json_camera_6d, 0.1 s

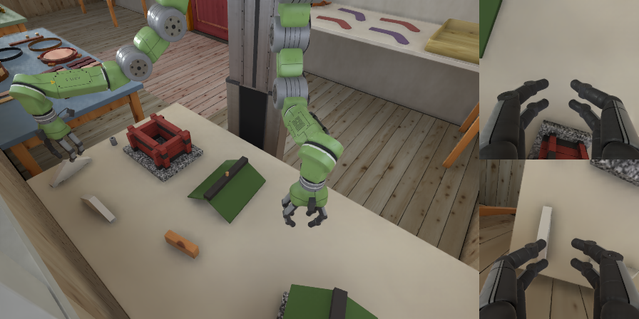R -602 -21 947, 1 71 70, 94 23 -24, 38, tips 19 -27 147, 18 27 147, -18 27 147, -18 -27 147. L 174 164 756, 0 72 70, 100 2 -2, 33, tips 19 25 146, 18 -24 147, -18 -25 147, -18 25 146. Base. Camera 756, 0 -72 -70
{"right": {"position": [-0.602, -0.021, 0.947], "rotation": [0.333, -0.664, 0.669, 0.943, 0.228, -0.243], "gripper": 0.038, "thumb": [0.019, -0.027, 0.147], "index": [0.018, 0.027, 0.147], "middle": [-0.018, 0.027, 0.147], "ring": [-0.018, -0.027, 0.147]}, "left": {"position": [0.174, 0.164, 0.756], "rotation": [0.030, -0.696, 0.717, 1.000, 0.023, -0.020], "gripper": 0.033, "thumb": [0.019, 0.025, 0.146], "index": [0.018, -0.024, 0.147], "middle": [-0.018, -0.025, 0.147], "ring": [-0.018, 0.025, 0.146]}, "base": [0.000, 0.000, 0.000]}

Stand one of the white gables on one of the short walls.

{"right": {"position": [-0.636, -0.007, 0.970], "rotation": [0.476, -0.610, 0.634, 0.880, 0.333, -0.340], "gripper": 0.038, "thumb": [0.019, -0.027, 0.147], "index": [0.018, 0.027, 0.147], "middle": [-0.018, 0.027, 0.147], "ring": [-0.018, -0.027, 0.147]}, "left": {"position": [0.174, 0.164, 0.756], "rotation": [0.030, -0.696, 0.717, 1.000, 0.022, -0.020], "gripper": 0.033, "thumb": [0.019, 0.025, 0.146], "index": [0.018, -0.024, 0.147], "middle": [-0.018, -0.025, 0.146], "ring": [-0.018, 0.024, 0.146]}, "base": [0.000, 0.000, 0.000]}
